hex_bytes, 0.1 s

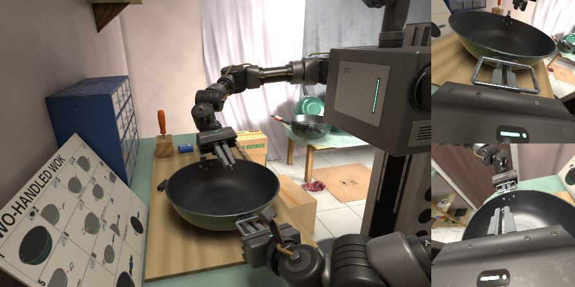R 21 314 649, 33 40 -86, -94 4 -34, 7. L 60 410 506, -34 25 91, 94 0 35, 7. Base. Camera 475, -2 36 93, 100 5 0

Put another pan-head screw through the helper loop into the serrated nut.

7D182B8BB7F78347F1FF4800800800800800800FFC800800800
